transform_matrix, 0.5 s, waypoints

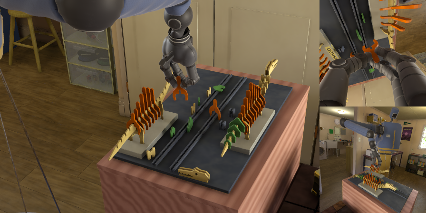R 672 -279 181, 10 32 -94, -53 82 22, 0, tips 0 -12 176, 15 13 179, -15 5 175. Base. Camera 283 -1552 927, 21 82 -53, 96 -27 -5
matrix: -0.843 -0.528 0.102 0.672 -0.475 0.821 0.316 -0.279 -0.251 0.218 -0.943 0.181; gripper: 0.000; thumb: 0.000 -0.012 0.176; index: 0.015 0.013 0.179; middle: -0.015 0.005 0.175
base: 0.000 0.000 0.000

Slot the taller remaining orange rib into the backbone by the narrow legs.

matrix: -0.954 -0.247 0.170 0.609 -0.195 0.942 0.275 -0.234 -0.228 0.229 -0.946 0.158; thumb: 0.000 -0.004 0.173; index: 0.015 0.002 0.175; middle: -0.015 0.004 0.175
